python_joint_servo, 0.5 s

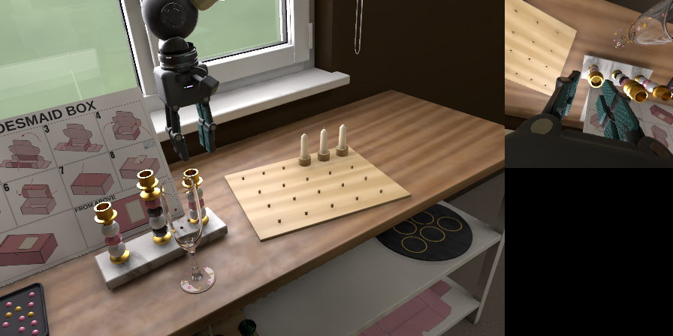R joints 128 12 43 99 128 55 79, 733 22 965, 0 0 -100, 35 94 0, 40. Torso joints 613. Camera 207 423 1286, 59 -62 -51, -75 -65 -8
arm.servo_j([2.226, 0.216, 0.759, 1.726, 2.242, 0.962, 1.371])
arm.gripper.move(0.040)
torso.move(0.613)

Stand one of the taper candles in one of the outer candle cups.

arm.servo_j([2.226, 0.365, 0.755, 1.811, 2.140, 0.985, 1.015])
arm.gripper.move(0.033)
